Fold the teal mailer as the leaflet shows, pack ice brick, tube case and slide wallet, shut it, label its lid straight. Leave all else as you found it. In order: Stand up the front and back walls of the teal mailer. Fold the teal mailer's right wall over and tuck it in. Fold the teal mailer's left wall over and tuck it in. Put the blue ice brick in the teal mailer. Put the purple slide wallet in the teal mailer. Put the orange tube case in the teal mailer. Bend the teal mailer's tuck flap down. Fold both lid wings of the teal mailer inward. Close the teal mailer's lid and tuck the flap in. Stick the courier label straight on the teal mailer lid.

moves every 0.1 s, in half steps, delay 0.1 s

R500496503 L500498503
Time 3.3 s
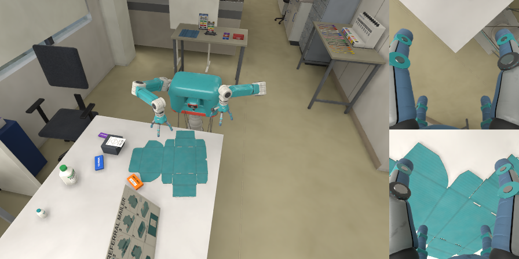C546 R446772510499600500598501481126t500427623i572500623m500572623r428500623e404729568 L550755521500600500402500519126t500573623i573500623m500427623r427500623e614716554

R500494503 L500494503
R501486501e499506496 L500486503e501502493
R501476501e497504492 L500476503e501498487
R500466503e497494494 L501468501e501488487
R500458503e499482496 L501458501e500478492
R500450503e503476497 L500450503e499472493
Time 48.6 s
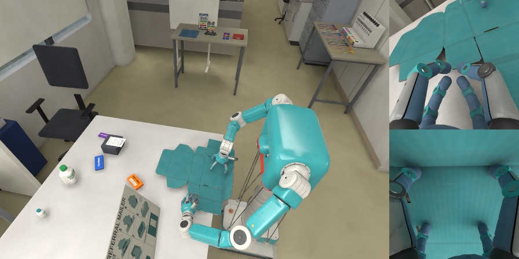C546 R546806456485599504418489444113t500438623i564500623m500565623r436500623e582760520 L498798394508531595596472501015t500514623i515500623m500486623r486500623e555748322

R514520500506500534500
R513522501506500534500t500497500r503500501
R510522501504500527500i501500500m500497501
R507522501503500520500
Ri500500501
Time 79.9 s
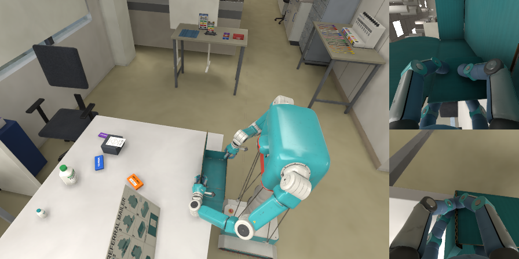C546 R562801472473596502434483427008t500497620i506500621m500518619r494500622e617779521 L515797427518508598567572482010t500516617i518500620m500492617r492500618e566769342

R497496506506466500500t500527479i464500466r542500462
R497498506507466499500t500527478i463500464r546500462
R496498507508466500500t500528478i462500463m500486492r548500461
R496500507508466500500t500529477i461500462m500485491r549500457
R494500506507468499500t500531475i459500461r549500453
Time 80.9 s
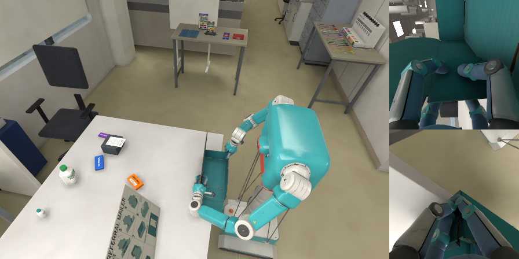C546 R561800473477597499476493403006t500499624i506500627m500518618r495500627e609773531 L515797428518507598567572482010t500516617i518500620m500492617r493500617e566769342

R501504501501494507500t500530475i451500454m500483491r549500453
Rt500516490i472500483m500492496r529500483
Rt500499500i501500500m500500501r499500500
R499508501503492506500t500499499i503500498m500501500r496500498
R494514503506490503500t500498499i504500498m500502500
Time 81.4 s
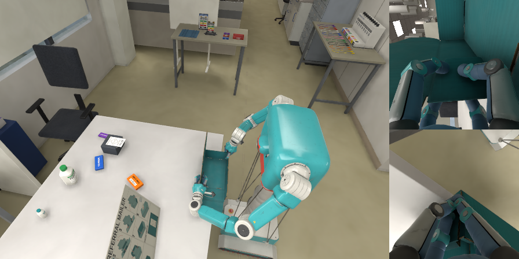C546 R560800474476597499477493403009t500498625i507500628m500520619r493500628e609773531 L515797428518507598568572482010t500516617i518500620m500492617r493500617e566769342

R490520504510488501500t500497499i503500497m500502499r495500498
R486524506511488500500t500487500i509500497m500509501r491500496
R483516506507490499500i507500497m500514503r493500497
R486502506500492500500t500491500m500516504r495500498
R490494504497494503500i502500499m500514503r498500499
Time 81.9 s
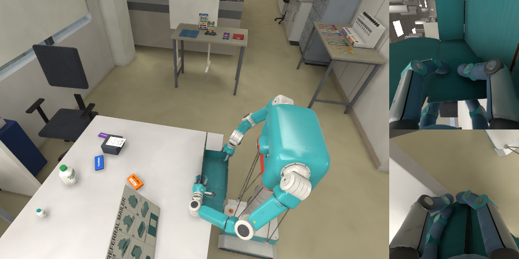C546 R557804475476597503485500401030t500487624i514500624m500530620r486500624e606771532 L515797428518507598568572482010t500516617i518500620m500492617r492500617e566769342

Rm500510502
hold
hold
Rm500499500
Rm500496500
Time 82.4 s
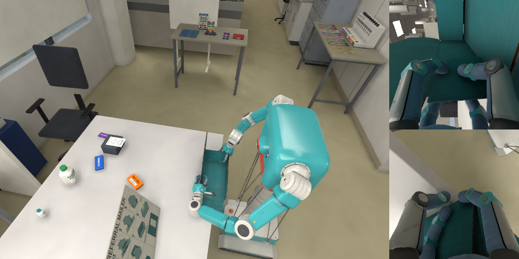C546 R555804475475597501488498401049t500484624i517500623m500546624r484500623e606771533 L515797428518507598568572482010t500516617i518500620m500492617r493500617e566769342

Rt500514497m500485499
Rm500486500
Rm500489500r500501500
hold
Rr500501500
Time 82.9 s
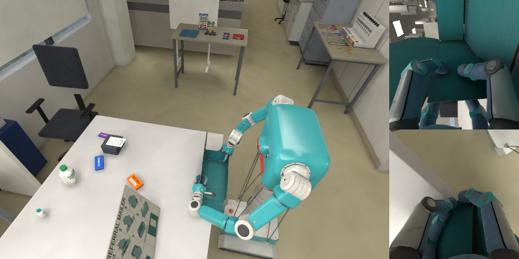C546 R556804475475597501488498401027t500497621i517500623m500537624r484500623e606771533 L515797428518507598568572482010t500516617i518500620m500492617r493500617e566769342

Rr500501500
Rr500501500
Rr500501500
Rr500501500
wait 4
R501498501
hold
hold
Rm500488499
R501498501m500490501
hold
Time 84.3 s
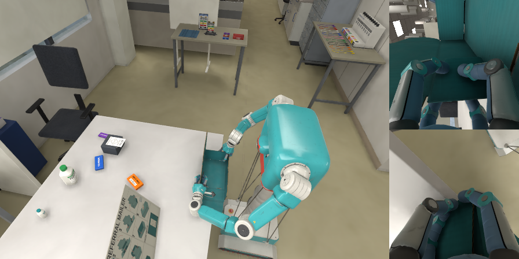C546 R556804475475597501488498401022t500498621i517500623m500533625r484500623e606771533 L515797428518507598568572482010t500516617i518500620m500492617r493500617e566769342

hold
hold
hold
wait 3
Rm500487498
Rm500489499
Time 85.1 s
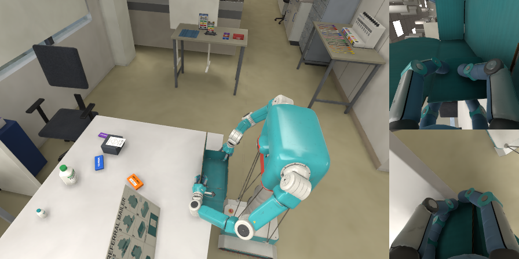C546 R556804475475597501488498401019t500498621i517500623m500530626r484500623e606771533 L515797428518507598568572482010t500516617i518500620m500492617r493500617e566769342

hold
hold
hold
hold
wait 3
Rt500501499m500488498
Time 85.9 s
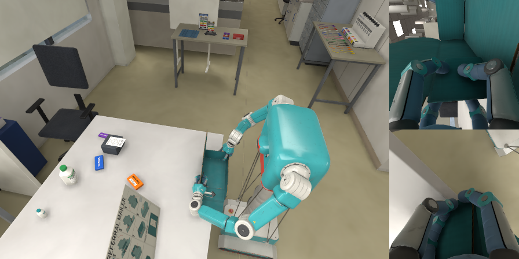C546 R556804475475597501488498401013t500498621i517500623m500525627r484500623e606771533 L516797428518507598568572482010t500516617i518500620m500492617r493500617e566769342

hold
Rt500501499
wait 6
L508514503t500490494i475500482m500519484r520500483
L506512503496500496500t500503501i491500494m500501497r501500497
L501510501t500518505i513500502m500477505r477500505
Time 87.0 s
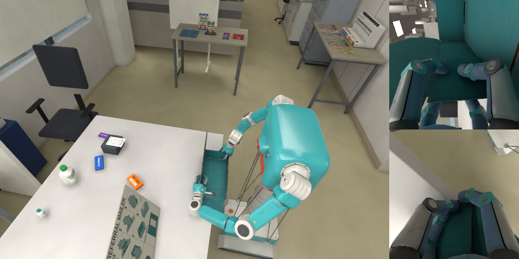C546 R556804475475597501488498401008t500499619i517500623m500521627r484500623e606771533 L516797428518507598568571482010t500516617i518500620m500492617r493500617e566769342

L497510500497498494500t500524506i522500503m500469506r468500506
L494502500t500522505i526500504m500468506r468500506
L494496500499498499500t500511502i521500502m500482502r482500502
L500498497t500506500i515500500m500493500r493500500
L503498497499500499500m500499500
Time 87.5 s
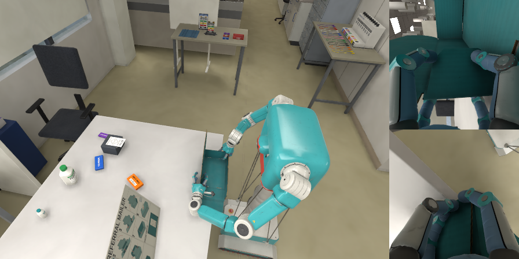C546 R556804475475597501487498401008t500499619i517500623m500520627r484500623e606771533 L514798428517509598570569482065t500540624i541500623m500461623r461500623e565769342

L504496496499500499500i498500500
L506496494497500500500i493500500
L506496492t500499500i492500500
L503496489
L501496484t500498500m500503500r503500500
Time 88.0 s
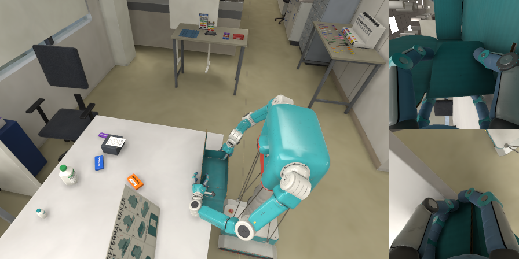C546 R556804475475597501487498401008t500499619i517500623m500520627r484500623e606771533 L515798427517510598570568481069t500543623i543500623m500460623r460500623e566769340

L501496482t500491499i487500498m500514498r514500498e500494483
L503498480t500485497i478500495m500522494r522500494
L500498477t500488497i481500496m500517495r517500495
L499498473t500506501i506500501m500489502r489500502
L499496470i515500503
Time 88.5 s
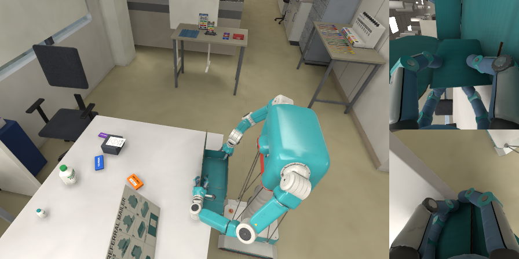C546 R556804475475597501487498401008t500499619i517500623m500520627r484500623e606771533 L515798422517510598570568481038t500529621i527500620m500478619r477500619e567768337

L499496465i517500503
L499498462i507500501
L496498456i501500500
L495496452
L495498458
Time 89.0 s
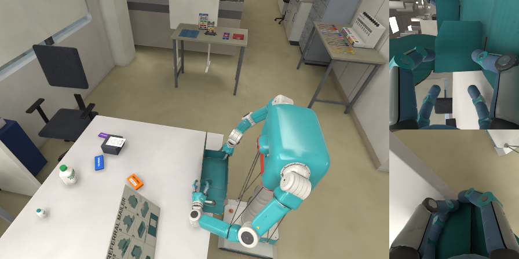C546 R556804475475597501487498401008t500499619i517500623m500520627r484500623e606771533 L514798412517510598570568481065t500540623i541500623m500461623r461500623e568767332

L496498467i499500500
L497498480
hold
hold
hold
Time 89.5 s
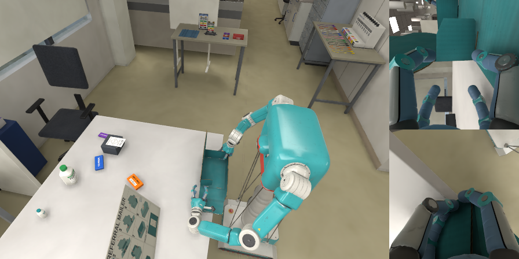C546 R556804475475597501487498401008t500499619i517500623m500520627r484500623e606771533 L513798404517510598570568481066t500540623i540500623m500461623r460500623e568766330

hold
L501496501
L504496501
hold
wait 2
L517486494492500503500
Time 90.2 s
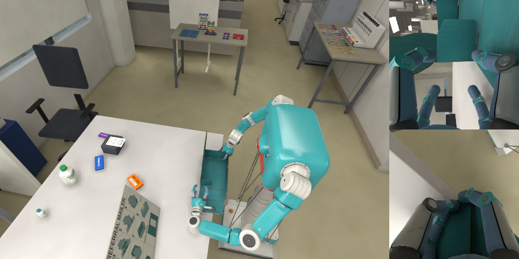C546 R556804475475597501487498401008t500499619i517500623m500520627r484500623e606771533 L514797405517510598570568481066t500540623i540500623m500461623r460500623e568766329

L535472487483500506500
L555460482473498507500e537466415
L564452482467498507500
L559452495466500508500
L548458514467500507500
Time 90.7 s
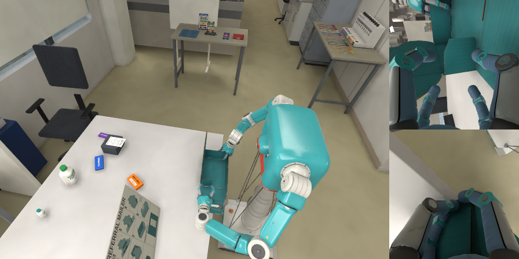C546 R556804475475597501487498401008t500499619i517500623m500520627r484500623e606771533 L521792402515526595568567471066t500540623i540500623m500461623r460500623e575759313

L534464537466500506500
L520470554466500506500
L514472562465500504500
L512474564465500504500
L512474564465500504500
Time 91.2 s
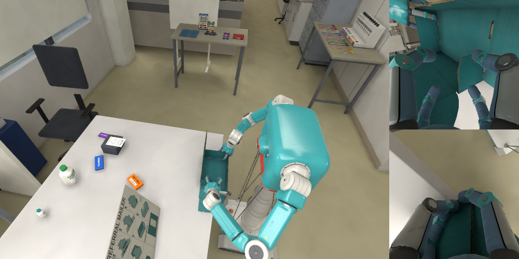C546 R556804475475597501487498401008t500499619i517500623m500520627r484500623e606771533 L531783411512558580564557449066t500540623i540500623m500461623r460500623e566746309

L510478567465500504500
L507482575463500505500
L505486582465500507500
L504488586465498507500
L502490588465498504500
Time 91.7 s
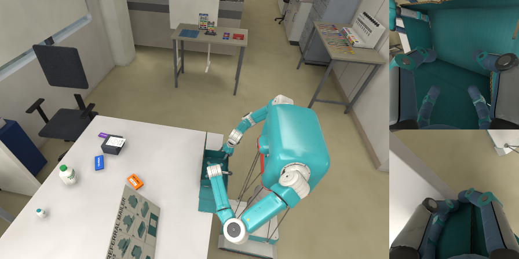C546 R556804475475597501487498401008t500499619i517500623m500520627r484500623e606771533 L533778430509582557561541432066t500540623i540500623m500461623r460500623e545740329

L504492589465500504500
L504496589466500506500
L505504593470500507500
L505514593475500506500
L505516579480500503500
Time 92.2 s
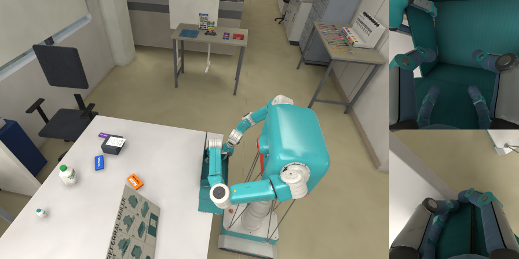C546 R556804475475597501487498401008t500499619i517500623m500520627r484500623e606771533 L534778454504596528559520422066t500540623i540500623m500461623r460500623e534733366

L505514559486500503500
L504506533493498501500
L501500510
L500498500500500500500
hold
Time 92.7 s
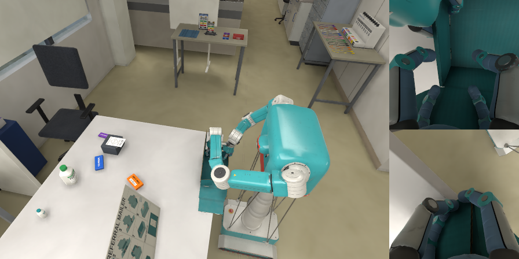C546 R556804475475597501487498401008t500499619i517500623m500520627r484500623e606771533 L535781467503599517560512421066t500540623i540500623m500461623r460500623e536730385

hold
L501506499
L501514499
L501520499
L503522500
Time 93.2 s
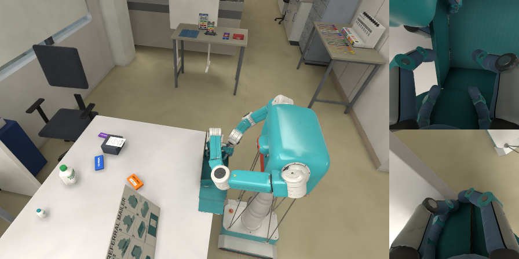C546 R556804475475597501487498401008t500499619i517500623m500520627r484500623e606771533 L534783467503599517559512420066t500540623i540500623m500461623r460500623e537731385

L503520500
L501512499
L501506499
hold
hold
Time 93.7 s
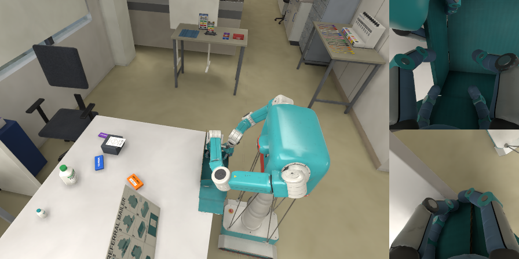C546 R556804475475597501487498401008t500499619i517500623m500520627r483500623e606771533 L534787467503598517559512420066t500540623i540500623m500461623r460500623e537733385

Li499500500
hold
L501512499
L500522497m500499500
L501530496
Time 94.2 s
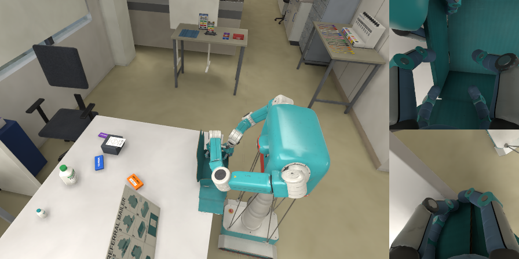C546 R556804475475597501487498401008t500499619i516500623m500520627r483500623e606771533 L534787467503598518559513420066t500540623i540500622m500461623r460500623e537733385

L500536494m500499501
L500540494i498500502
L500544494
L500544494i498500503m500499503
L500542494i497500504
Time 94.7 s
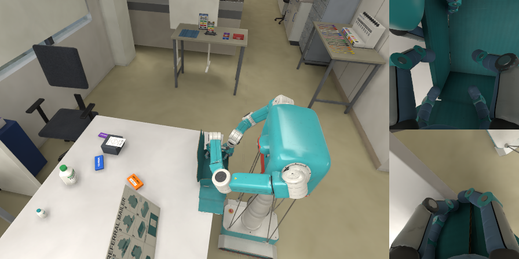C546 R556804475475597502487498401008t500499619i516500623m500520627r483500623e606771533 L534788467503598522559516421066t500540623i541500621m500460621r460500623e538734383

L500536494m500499504
L501530496487498501500
L501516499i497500504e501492518
L500506500
L500504500
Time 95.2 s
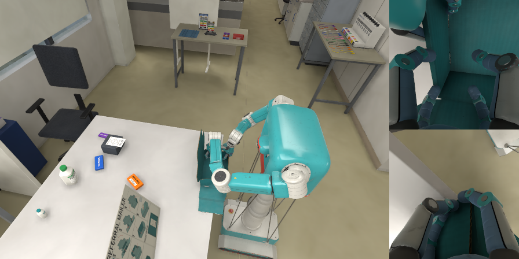C546 R556804475475597501487498401008t500499619i516500623m500520627r483500623e606771533 L534787467503598521559515421066t500540623i540500624m500461624r460500623e537734383

R500496500500498500500
hold
hold
R500498500500500500500 L501518499i498500500m500498500
L500526497
